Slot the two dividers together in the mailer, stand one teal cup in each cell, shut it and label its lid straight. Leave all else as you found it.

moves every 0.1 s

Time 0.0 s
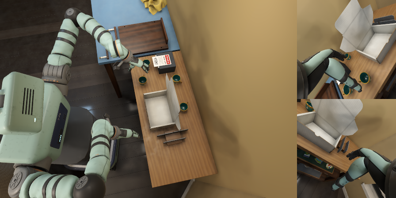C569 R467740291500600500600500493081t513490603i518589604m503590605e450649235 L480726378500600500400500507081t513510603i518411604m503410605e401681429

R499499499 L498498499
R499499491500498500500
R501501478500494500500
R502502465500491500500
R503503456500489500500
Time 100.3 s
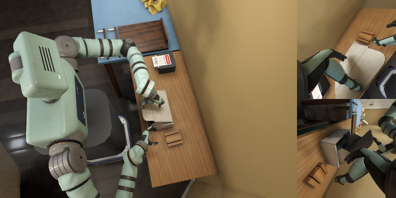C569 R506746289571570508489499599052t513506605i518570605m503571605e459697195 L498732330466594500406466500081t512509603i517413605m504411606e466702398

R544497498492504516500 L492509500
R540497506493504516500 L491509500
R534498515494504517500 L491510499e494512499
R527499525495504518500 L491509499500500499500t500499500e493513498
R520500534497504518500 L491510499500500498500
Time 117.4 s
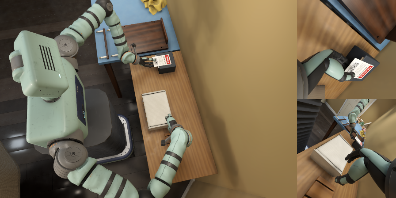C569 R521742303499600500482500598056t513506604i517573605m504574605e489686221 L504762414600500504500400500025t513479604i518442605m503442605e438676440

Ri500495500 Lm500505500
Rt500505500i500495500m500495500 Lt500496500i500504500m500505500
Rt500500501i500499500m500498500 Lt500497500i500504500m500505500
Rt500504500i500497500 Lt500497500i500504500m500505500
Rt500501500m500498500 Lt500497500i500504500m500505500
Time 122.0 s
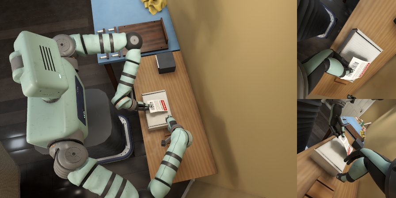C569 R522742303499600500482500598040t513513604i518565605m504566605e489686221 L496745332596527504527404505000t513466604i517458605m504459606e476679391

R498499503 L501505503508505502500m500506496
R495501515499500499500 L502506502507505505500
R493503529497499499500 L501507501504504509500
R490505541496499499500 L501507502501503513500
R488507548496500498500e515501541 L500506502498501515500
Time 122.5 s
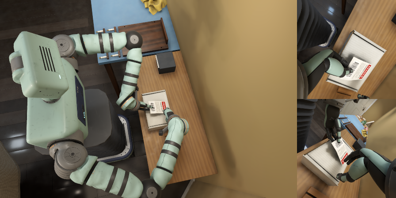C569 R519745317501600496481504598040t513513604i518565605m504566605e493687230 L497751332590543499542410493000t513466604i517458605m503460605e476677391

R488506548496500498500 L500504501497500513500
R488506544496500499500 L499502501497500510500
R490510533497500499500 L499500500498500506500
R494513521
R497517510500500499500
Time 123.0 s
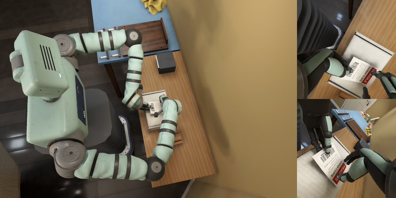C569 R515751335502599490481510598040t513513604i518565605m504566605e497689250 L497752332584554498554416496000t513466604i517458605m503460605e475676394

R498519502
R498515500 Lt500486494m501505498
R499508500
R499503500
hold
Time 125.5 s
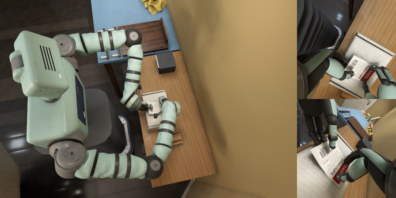C569 R515758336502600490481510598040t513513604i518566605m504565605e496693251 L495752332584554498554416496017t512476604i518446605m504446605e475676393

L483493500
L482491505
L483488512
Rm499501501 L487485522
L492481532501499500500
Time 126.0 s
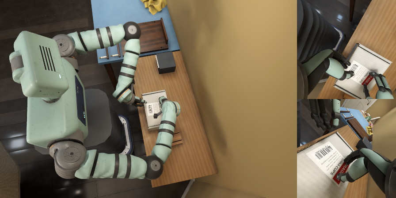C569 R515758336502600491481510598040t513513604i518566605m503566605e496693252 L487746339584554498554416496017t512476604i518446605m503446605e474671398

L497479537501496500500
L500478539500492500500
R494500498499500500500 L503477539500488500500
R483501495m500502500 L506475540501484500500
R475501492 L507474540501482500500
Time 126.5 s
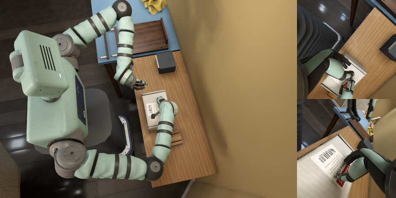C569 R510758335503599490481510598040t513513604i518566605m503565605e496693250 L489733362583554515553416507017t512476604i518446605m503446605e464658417

R472501492 L507475539500481500500
R472501493 L508475540500480500500
R472501492499500501500m501502501 L508474540501480500500
R480500486i500499500 L508477536501483500500
R492500479 L506482528501487500500
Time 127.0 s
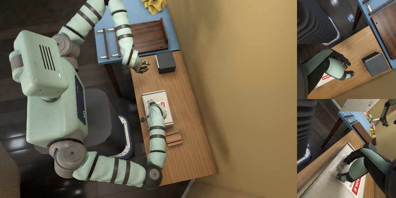C569 R498758329502599490482511598041t513513604i518566605m504568606e495692243 L493721384573554542548416525017t512476604i518446605m503446605e450647428

R503500476m501500500e498495481 L503488517501491500500
R511500479e498494486 L501494506
R518500487m500498500
R523500497
R525499503 L499499500
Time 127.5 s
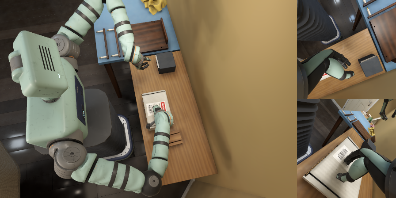C569 R507758323502599490481510598040t513513604i518565605m504565605e494691237 L494719387570554547547416527017t512476604i518446605m503446605e447645430

R527499505m499500501
R526499505
R524499504i500501500
R518493502m499502501
R508481498
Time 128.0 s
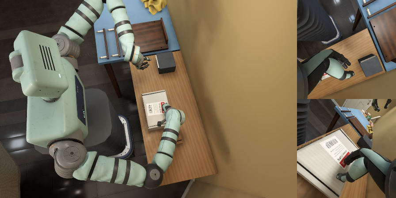C569 R519756325501599489481511598040t513513604i518566605m503566606e496691243 L494719388570554547547416527017t512476604i518446605m503446605e447645430

R501473492m500501500
R500473485
R503477474
R506480463
R508481455
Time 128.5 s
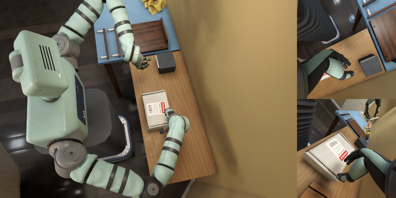C569 R521743311502599489481511598040t513513604i518566605m503566606e494683232 L494719388570554547547416527017t512476604i518446605m503446605e447645430

R509482452
R509482452
R509482452e486485471
R508484457e487486476
R506487466
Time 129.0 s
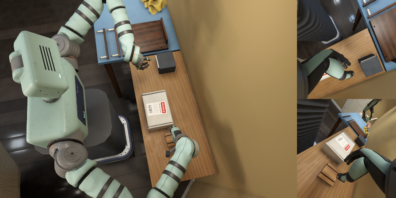C569 R526734286502599490481510598040t513513604i518566605m503566606e486675215 L494719387570554547547416527017t512476604i518446605m503446605e447645430

R503491479
R501495492
hold
hold
hold
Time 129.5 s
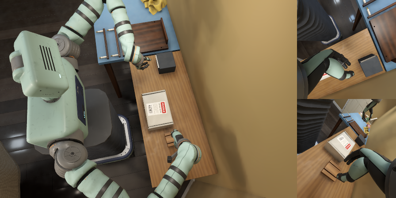C569 R527733282502599489481511598040t513513604i518566605m503566606e484674212 L494719387570554547547416527017t512476604i518446605m503446605e447645430

hold
hold
hold
hold
hold
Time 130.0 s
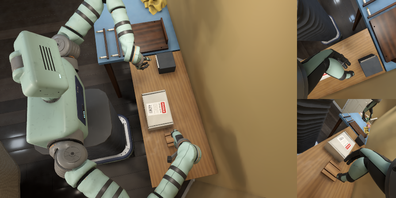C569 R527733282502599489481511598040t513513604i518566605m503566606e485674212 L494719387570554547547416527017t512476604i518446605m503446605e447645430

hold
hold
hold
hold
hold
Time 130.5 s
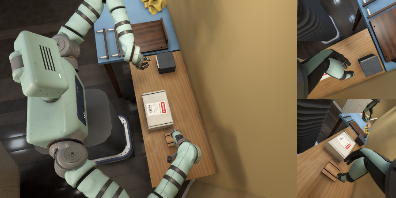C569 R527733282502599489481511598040t513513604i518566605m503566606e485674212 L494719387570554547547416527017t512476604i518446605m503446605e447645430

done
